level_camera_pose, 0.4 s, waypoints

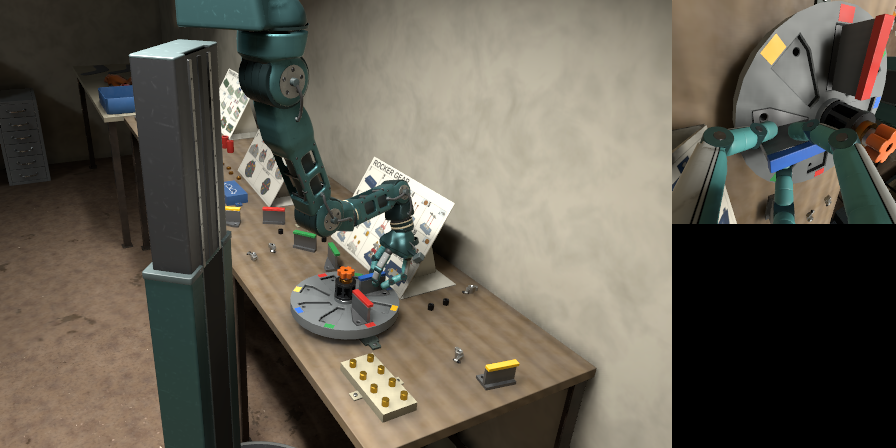R 139 799 1354, -41 89 -19, -91 -40 9, 17, tips 0 -17 151, 12 7 151, -17 10 151. Base. Camera 878, 1 42 91, 100 -3 0
R535700588459589481409460509017t500500500i500500500m500500500 B500500500

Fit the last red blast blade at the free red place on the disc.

R535699589459589481409460509037t500491502i511506502m493504502
